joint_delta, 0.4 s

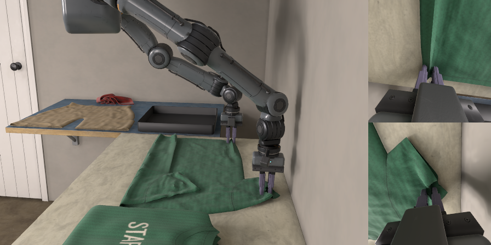R joints 57 27 -100 35 -52 2 28, 530 -369 15, 0 0 -100, 96 -30 0, 15. L joints 34 0 -19 36 -26 -66 -67, 558 137 14, 1 0 -100, -95 30 -1, 16. Torso joints 608. Base. Camera 106 -1392 546, 15 95 -27, 99 -15 0

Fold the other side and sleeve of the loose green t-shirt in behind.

R496516505535502479512493 L484506501521492494507493 B500500500
